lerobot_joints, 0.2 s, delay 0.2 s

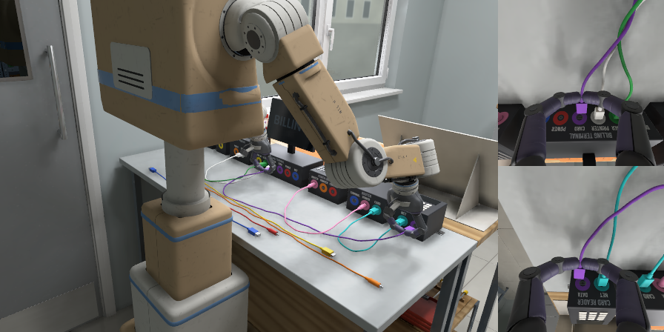R joints 20 25 -2 71 -60 -62 -32, 439 -389 844, 26 -1 -97, 3 100 -1, 1, tips 0 -10 130, 0 8 131. L joints 23 6 -29 75 -40 -77 -21, 435 158 845, 25 2 -97, -4 100 1, 1, tips 0 10 130, 0 -7 131. Torso joints 645. Base. Camera -466 -789 1373, 61 70 -36, 76 -65 2
{"right_j1.pos": 19.8, "right_j2.pos": 24.9, "right_j3.pos": -1.8, "right_j4.pos": 70.8, "right_j5.pos": -59.7, "right_j6.pos": -61.8, "right_j7.pos": -32.3, "right_grip.pos": 1, "right_thumb_x.pos": 0.0, "right_thumb_y.pos": -10.0, "right_thumb_z.pos": 129.9, "right_index_x.pos": 0.0, "right_index_y.pos": 7.6, "right_index_z.pos": 130.6, "left_j1.pos": 23.2, "left_j2.pos": 6.1, "left_j3.pos": -28.6, "left_j4.pos": 75.2, "left_j5.pos": -39.9, "left_j6.pos": -76.9, "left_j7.pos": -20.8, "left_grip.pos": 0, "left_thumb_x.pos": 0.0, "left_thumb_y.pos": 9.7, "left_thumb_z.pos": 129.8, "left_index_x.pos": 0.0, "left_index_y.pos": -7.4, "left_index_z.pos": 130.6, "t1.pos": 644.6, "forward.pos": 0.0, "left.pos": 0.0, "turn_left.pos": 0.0}

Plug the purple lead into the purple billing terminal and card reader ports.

{"right_j1.pos": 21.8, "right_j2.pos": 25.4, "right_j3.pos": -5.9, "right_j4.pos": 66.1, "right_j5.pos": -54.1, "right_j6.pos": -58.3, "right_j7.pos": -37.5, "right_grip.pos": 0, "right_thumb_x.pos": 0.0, "right_thumb_y.pos": -5.7, "right_thumb_z.pos": 127.9, "right_index_x.pos": 0.0, "right_index_y.pos": 1.6, "right_index_z.pos": 127.6, "left_j1.pos": 26.2, "left_j2.pos": 6.4, "left_j3.pos": -32.2, "left_j4.pos": 69.4, "left_j5.pos": -36.9, "left_j6.pos": -71.9, "left_j7.pos": -22.4, "left_grip.pos": 0, "left_thumb_x.pos": 0.0, "left_thumb_y.pos": 5.7, "left_thumb_z.pos": 127.8, "left_index_x.pos": 0.0, "left_index_y.pos": -1.4, "left_index_z.pos": 127.6, "t1.pos": 644.6, "forward.pos": 0.0, "left.pos": -0.1, "turn_left.pos": 0.0}
